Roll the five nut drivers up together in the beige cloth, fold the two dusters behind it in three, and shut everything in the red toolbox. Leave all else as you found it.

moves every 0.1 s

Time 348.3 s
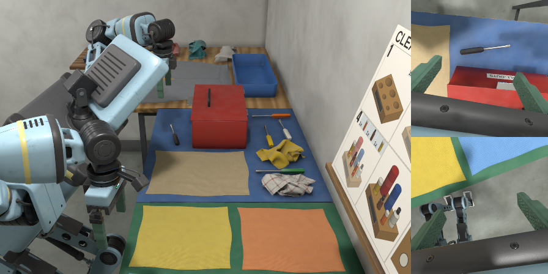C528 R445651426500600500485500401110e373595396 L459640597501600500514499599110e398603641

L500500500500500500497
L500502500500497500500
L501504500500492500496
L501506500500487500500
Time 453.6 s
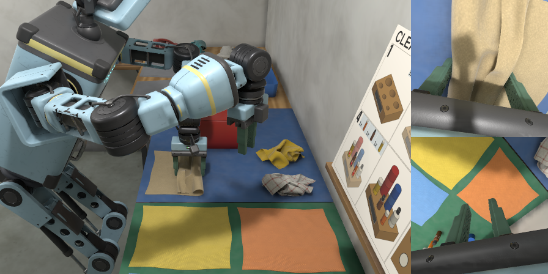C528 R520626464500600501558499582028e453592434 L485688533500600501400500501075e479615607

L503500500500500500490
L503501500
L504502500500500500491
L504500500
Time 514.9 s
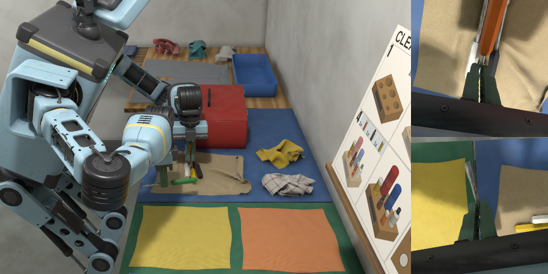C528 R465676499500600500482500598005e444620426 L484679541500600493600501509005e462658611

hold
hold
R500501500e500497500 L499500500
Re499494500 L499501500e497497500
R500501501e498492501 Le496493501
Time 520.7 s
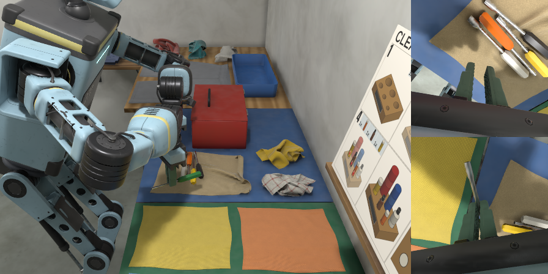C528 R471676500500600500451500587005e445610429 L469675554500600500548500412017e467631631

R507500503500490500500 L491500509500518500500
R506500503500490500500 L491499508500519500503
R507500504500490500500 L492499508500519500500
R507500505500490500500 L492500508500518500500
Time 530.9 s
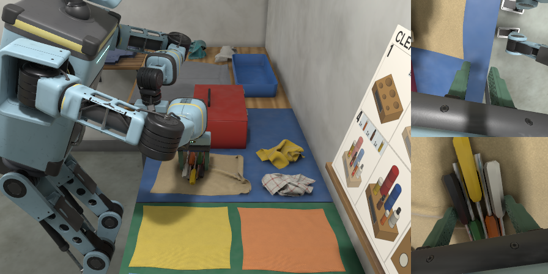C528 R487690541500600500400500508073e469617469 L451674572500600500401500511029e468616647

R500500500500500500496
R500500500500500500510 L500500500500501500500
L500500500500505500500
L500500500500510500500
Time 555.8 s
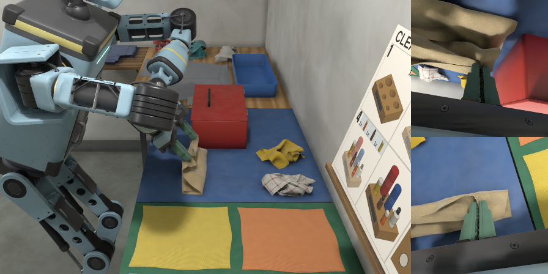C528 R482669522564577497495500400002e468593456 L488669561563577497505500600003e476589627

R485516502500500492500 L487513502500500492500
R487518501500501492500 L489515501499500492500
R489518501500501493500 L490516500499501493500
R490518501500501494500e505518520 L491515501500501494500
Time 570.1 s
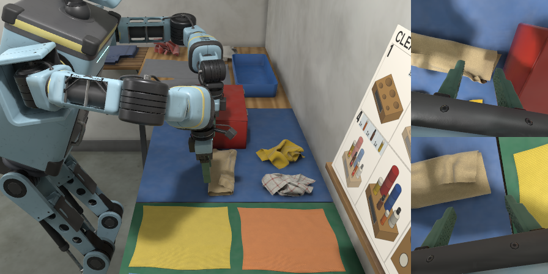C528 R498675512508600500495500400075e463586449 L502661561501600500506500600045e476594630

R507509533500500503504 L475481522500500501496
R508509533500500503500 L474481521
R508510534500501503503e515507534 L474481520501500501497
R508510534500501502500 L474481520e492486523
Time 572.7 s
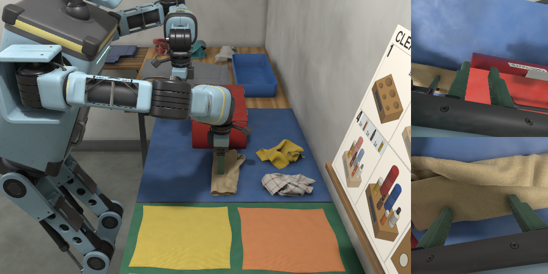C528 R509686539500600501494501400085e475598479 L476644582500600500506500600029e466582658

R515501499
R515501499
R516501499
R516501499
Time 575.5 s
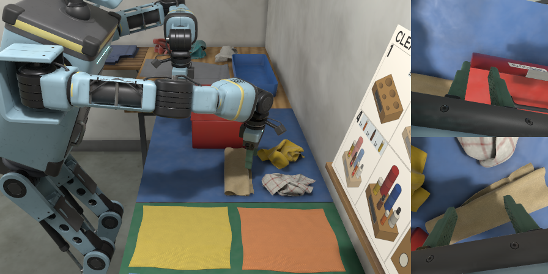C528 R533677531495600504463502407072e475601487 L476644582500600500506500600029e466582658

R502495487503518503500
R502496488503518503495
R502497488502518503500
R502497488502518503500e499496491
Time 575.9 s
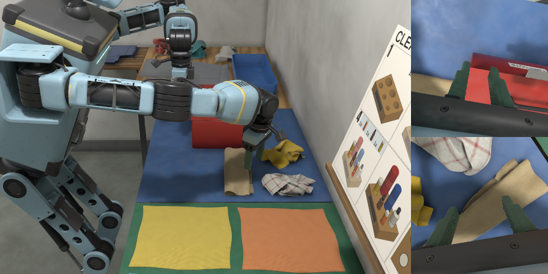C528 R534675526493599509439503421067e475600482 L476644582500600500506500600029e466582658

R502497488503518503500
R502497488503519502495
R501499489503518502500
R502500488503518502500
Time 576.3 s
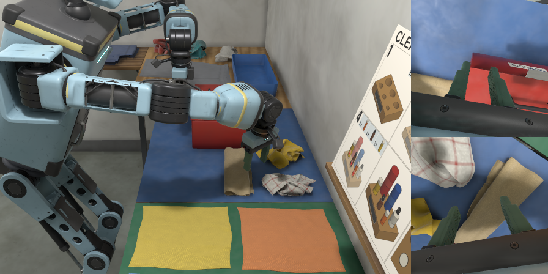C528 R535674522492599515422503438062e474599477 L476644582500600500506500600029e466582658

R503500489504518502500
R503500490505518502496
R503500490505518502500
R503502489505518502500
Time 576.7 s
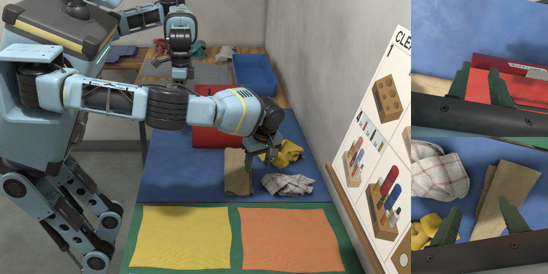C528 R536674516495597524407504464058e473600471 L476644582500600500506500600029e466582658

R503502489505518501500
R503503490505517501496
R504503490505517501500
R504504491506518500500
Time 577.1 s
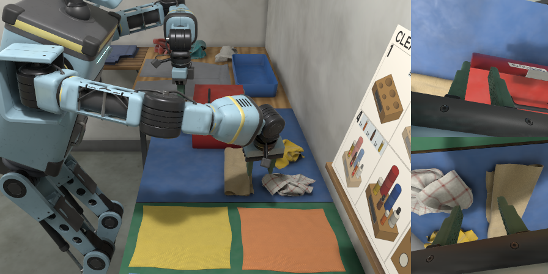C528 R538675512499595531401503487054e471601464 L476644582500600500506500600029e466582658

R504504491506518500500
R504505490506517500497
R505505490507517499500
R505505490507517499500e493501485
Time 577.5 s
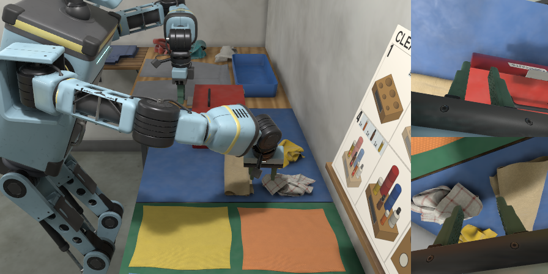C528 R540677507510592539401504517051e467603457 L476644582500600500506500600029e466582658

R504505491506517500500
R504504492505515500500
R503505492504513500500
R503503493504511500497
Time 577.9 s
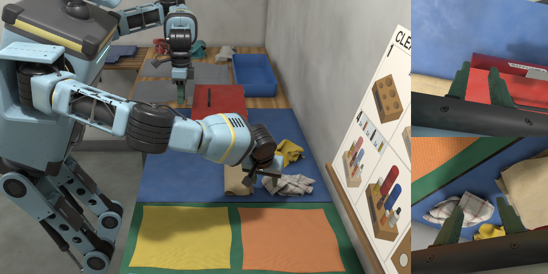C528 R541679504519588542408501539051e465603452 L476644582500600500506500600029e466582658

R503502494504510500500
R502502496503507499500
R501501498501504499500
hold
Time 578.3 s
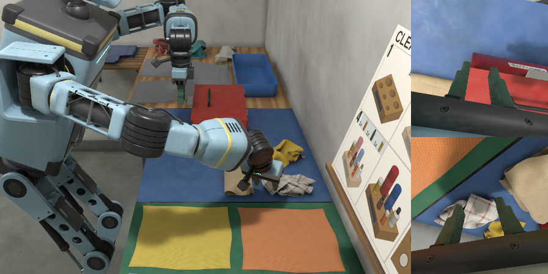C528 R542680502525587544413500549048e463604449 L476644582500600500506500600029e466582658

hold
hold
R502503501500500500497
R504507503500500500496
R505510504
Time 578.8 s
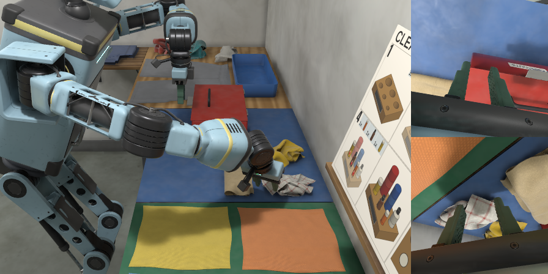C528 R543680502525587543413500549044e464605450 L476644582500600500506500600029e466582658

R506512505
R506511505
R505511505
R503510505
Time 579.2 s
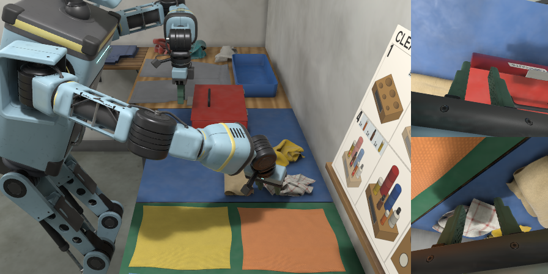C528 R545686504525587543413500549044e466609455 L476644582500600500506500600029e466582658

R503508504
R502507504
R502506503
hold
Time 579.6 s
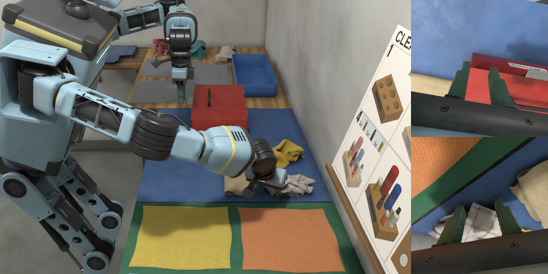C528 R546689506525587543413500549044e466611458 L476644582500600500506500600029e466582658

hold
hold
R500500500500500500493
hold
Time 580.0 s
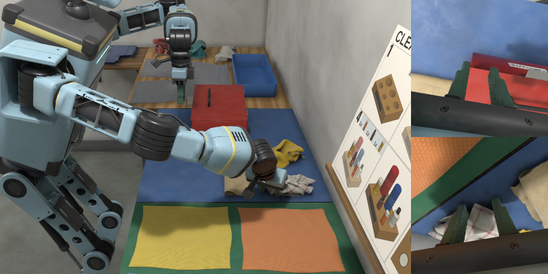C528 R546689506525587543413500549037e466611458 L476644582500600500506500600029e466582658

R500500500500500500497
R500500500500500500490
hold
R500500500500500500510
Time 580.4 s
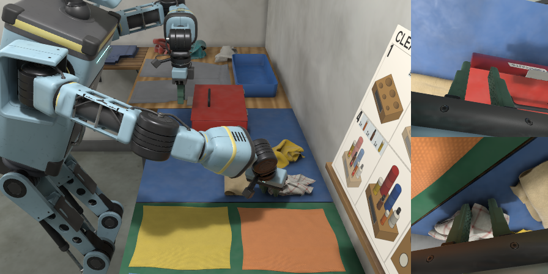C528 R546689506525587543413500549027e466611458 L476644582500600500506500600029e466582658

hold
hold
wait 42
R500500500500500500490
R501500501500500500490
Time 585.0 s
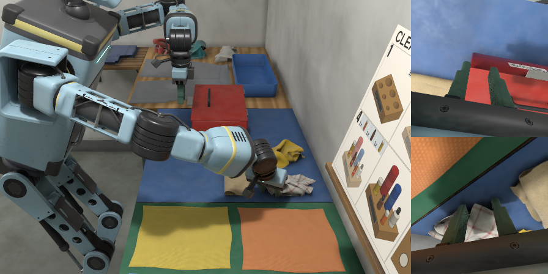C528 R546689506525587543413500549031e466611458 L476644582500600500506500600029e466582658

R502500502500500500490
R502500502
R502500501500500500490
R502500500500500500490
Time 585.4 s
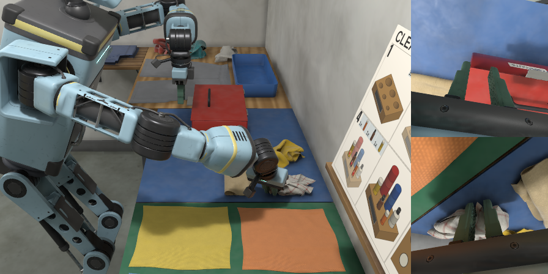C528 R547689506525587543413500549014e467612459 L476644582500600500506500600029e466582658

R501501500500500500503
hold
hold
R500500500500500500493
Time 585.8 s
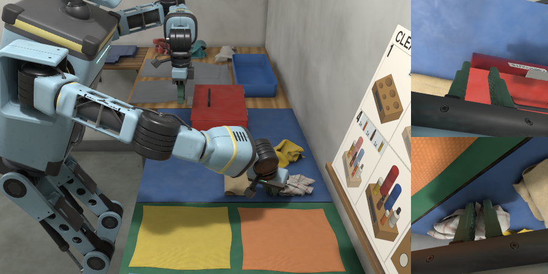C528 R548689506525587543413500549014e467612460 L476644582500600500506500600029e466582658

hold
hold
R500500500500500500504
R500500500500500500495
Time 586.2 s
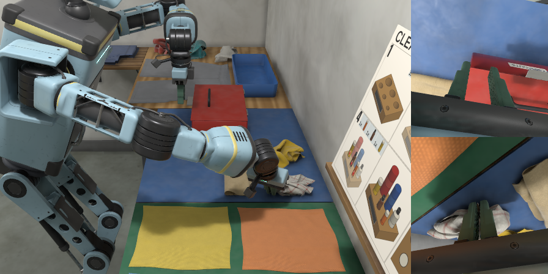C528 R548689506525587543413500549005e467612460 L476644582500600500506500600029e466582658

hold
hold
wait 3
R500492502499498501500 L500499499500496502500
R500485503498497501500 L500499499500492504500
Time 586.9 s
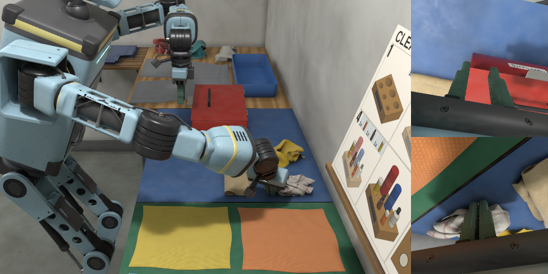C528 R547689506525587543413500549003e467611460 L476644582499600500505500600029e466582658

R499479505498496501500 L500499499500489505500
R498477505497495502500 L500499498500486506500
R499473506497493502500 L500498497499485507500
R499472506496492501500 L501498497498485507500
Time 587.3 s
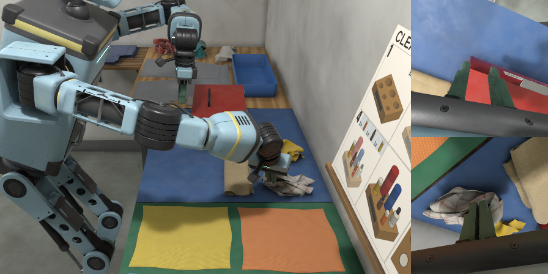C528 R547678509519589542409500541003e469605460 L476643581490599498484500599029e466583657

R498471506496492501500 L502498497498485507500
R498470505496492501500 L502498497498485507500e499500502
R498471505496491502500 L502498496497485508500
R498471505495490502500 L502498496497485508500
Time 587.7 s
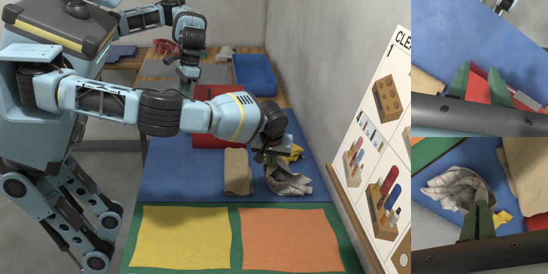C528 R547667511514591539405501531003e470598463 L477642580482598492465501594029e466584658

R498470505495490501500 L503499496496485508500
R498470504495490501500 L503499495495485507500
R497470503495490501500 L503499495495485507500
R496470503495489501500 L503498495495485507503
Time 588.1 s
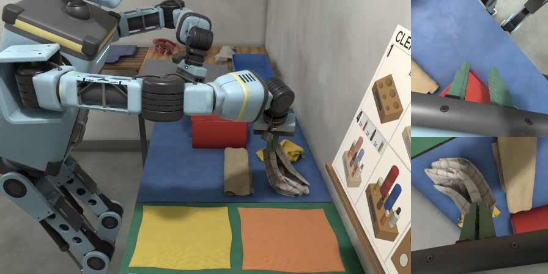C528 R545653513505594533401501515003e472591467 L478642578473594479443501582029e465587661

R495470502495489500500e501479508 L503498495494486507500
R494470502495489500500 L503499494493486507500
R494470502495490500500 L504499495492486507500
R493471502496490501500 L504499495492487507500
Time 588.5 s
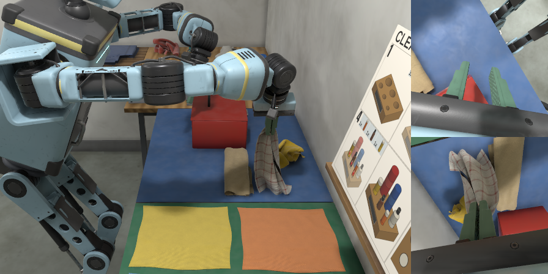C528 R543640514501596526400501499003e472583470 L480641575469588464426502568032e463590664

R492470501496489500500 L504498495492487507500
R491470501495489500500 L504499494491487507503e493507510
R489471500495489500500 L504498494491487506500
R487471500495488499500 L504498494490487506500
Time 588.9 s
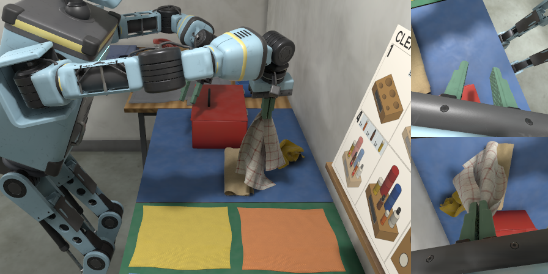C528 R540629515497598521401501484003e471576472 L481641573469580449416502554035e460594669

R484470499496488499500 L505498494490487506500
R482470499496488499500 L505499494489488505500
R480470499496488499500 L505499494488488505500
R477471499495488499500 L504498493488488505504
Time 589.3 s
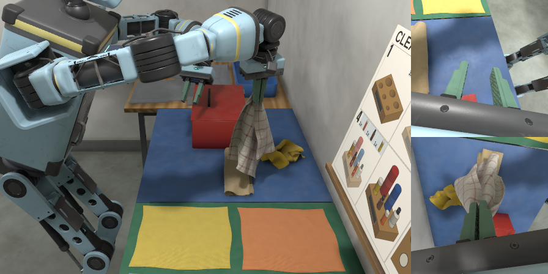C528 R532614515496599513406501465003e468568469 L483640570475567430406501535035e456599673

R474471498495487499500 L505498493488488504500
R472473498496487499500e487479488 L505498493487489503500
R470476497497488499500 L505498493486490503500
R467478497497489499500 L505499494487490503500
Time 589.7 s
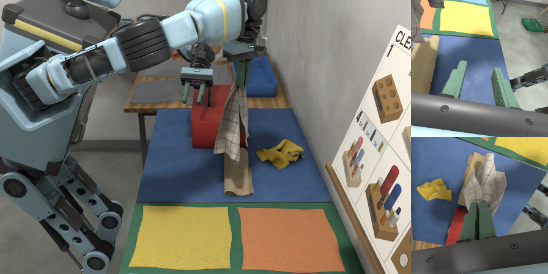C528 R520602514497600506415501448002e463559463 L486639567484551415402501519039e451606677

R466482497497489499500 L505500494487491503500
R465485497497490499500 L504499494487492502500
R466490496498492499500 L504500495488493501500
R469493496498494499500 L503500495490495501500
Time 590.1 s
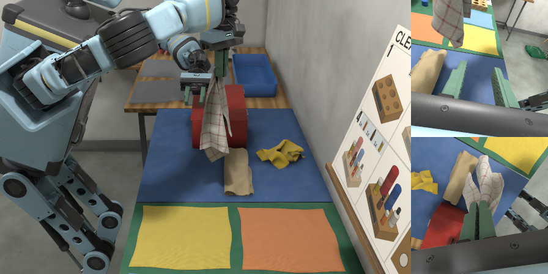C528 R505596513499600502423501436002e456555455 L487639565493534406400501507039e447614679

R473495497499495500500 L503500496491496501500
R478496498499495500500e490494491 L503499496493496501500
R483496498499496500500 L502500497494497500500
R487497499499497500500 L501500498495498500500
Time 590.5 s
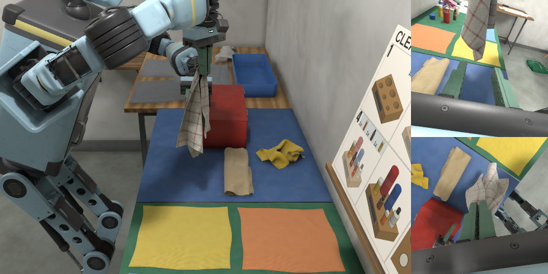C528 R495594512500600500428500431002e452553450 L488639563498523403400500502039e444620679

R492499499
hold
hold
hold
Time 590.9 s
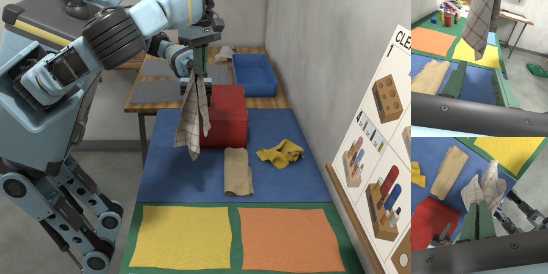C528 R493594512500600500429500430002e451553449 L489639563499521402400500501039e444621679

hold
hold
hold
hold
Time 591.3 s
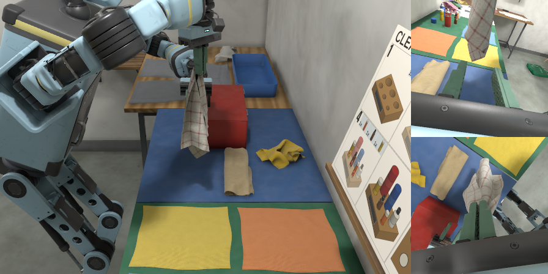C528 R493594512500600500429500430002e451553449 L489639563499521402400500501039e444621679

hold
hold
hold
hold
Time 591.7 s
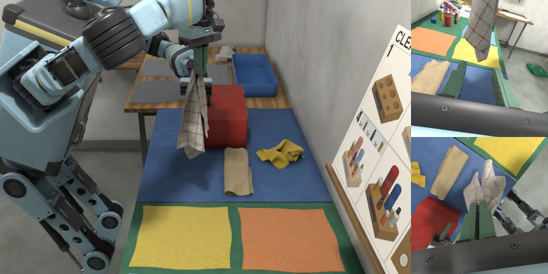C528 R493594512500600500429500430002e451553449 L489639563499521402400500501039e444621679

hold
hold
hold
hold
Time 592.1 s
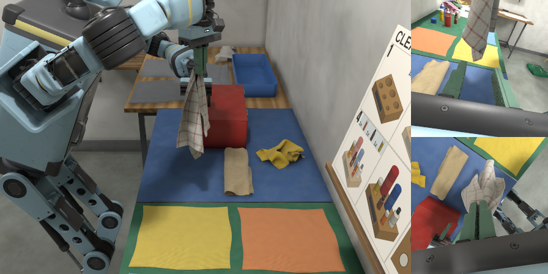C528 R493594512500600500429500430002e451553449 L489639563499521402400500501039e444621679

hold
hold
hold
hold
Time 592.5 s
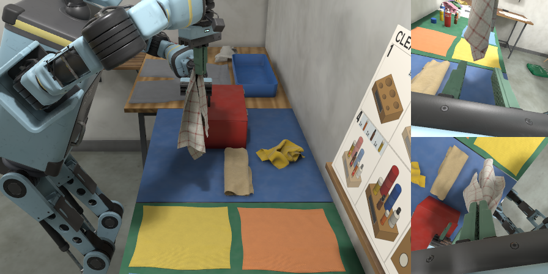C528 R493594512500600500429500430002e451553449 L489639563499521402400500501039e444621679

hold
hold
hold
hold
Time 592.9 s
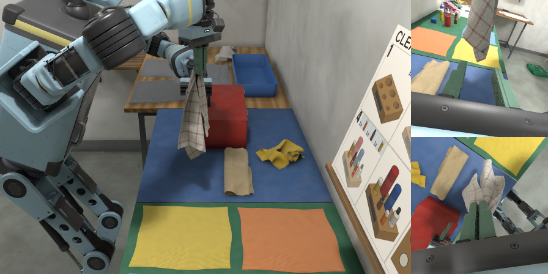C528 R493594512500600500429500430002e451553449 L489639563499521402400500501039e444621679

hold
hold
hold
hold
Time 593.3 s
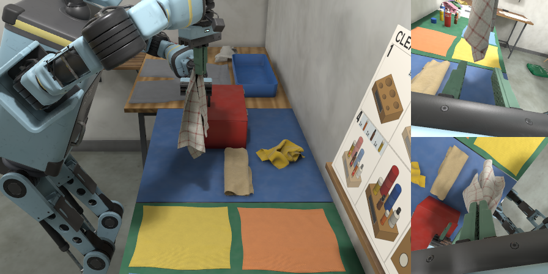C528 R493594512500600500429500430002e451553449 L489639563499521402400500501039e444621679

hold
hold
hold
hold
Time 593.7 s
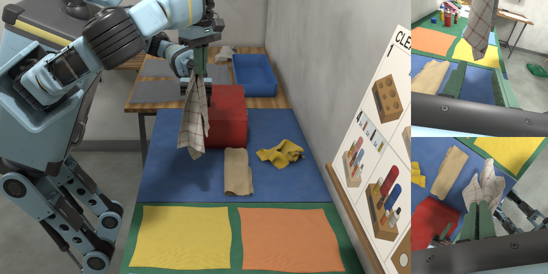C528 R493594512500600500429500430002e451553449 L489639563499521402400500501039e444621679

hold
hold
hold
hold
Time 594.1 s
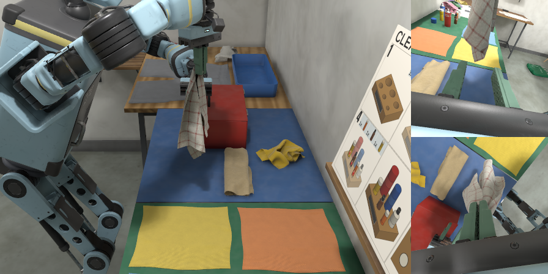C528 R493594512500600500429500430002e451553449 L489639563499521402400500501039e444621679

hold
hold
hold
hold
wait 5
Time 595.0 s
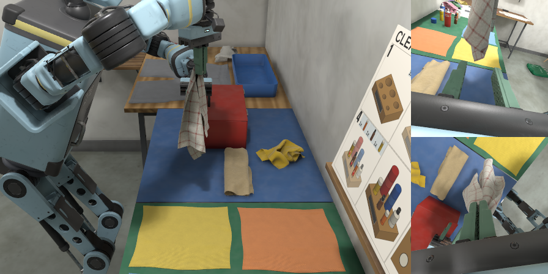C528 R493594512500600500429500430002e451553449 L489639563499521402400500501039e444621679

R500499500500504500500 L499500498500498500500
R500499500500509499500 L497500496500497500500
R500500500500512499500 L497500494500497500500
R500500500500514500500 L496500493500496500500
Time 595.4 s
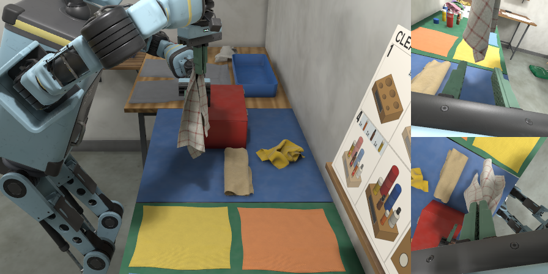C528 R493593512500600500421500438002e451552450 L488639562502521402400500498039e444621679

R500500500500515500500 L496500493500495500500
R500500500500516500500 L496500493500495500500
R500500500501516499500e497495500 L496500493500496500500
R500500500501516499500 L496500492500496500500
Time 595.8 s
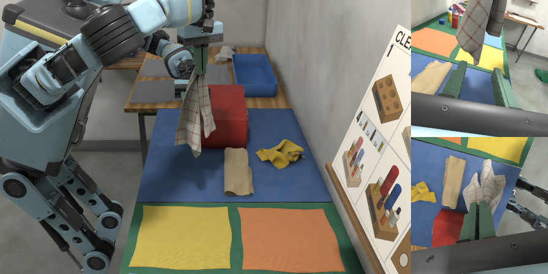C528 R493593512500600500409500458002e450551450 L486639559509521403400500491039e444619679

R500500500500516500500 L496500492500495500500
R500501500500516500500 L496501492500495500500
R500500500500516500500 L496500493500495500500
R500500500500516500500 L496500493500495500500
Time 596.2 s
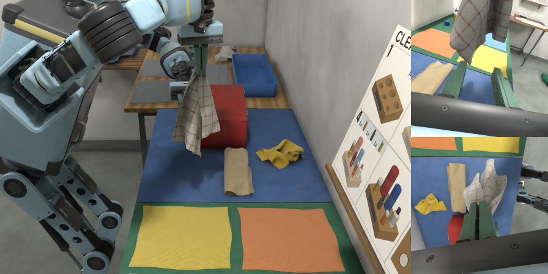C528 R493594512500600500402500478002e450550450 L485639556515521403401500485039e447615678

R500499500500517499500 L495500493500496500500
R500499500500517499500e495494500 L496500493500496500500
R500500500500516500500 L496500493500495500500
R500500500500516500500 L496500493501495500500
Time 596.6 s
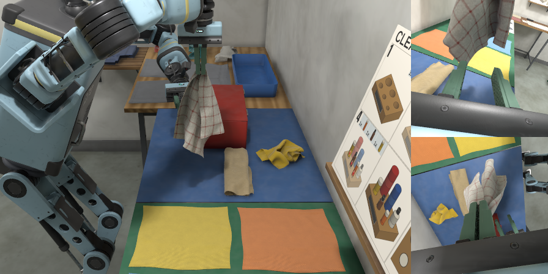C528 R493593512500600500400500505002e448548451 L482639552523520405403500477039e452607676

R500500500501516499500 L496501493501495500500
R500500500500516499500 L496501493500495500500
R500500499500516500500 L496501493500495501500
R500500500500516500500 L496500493500495501500
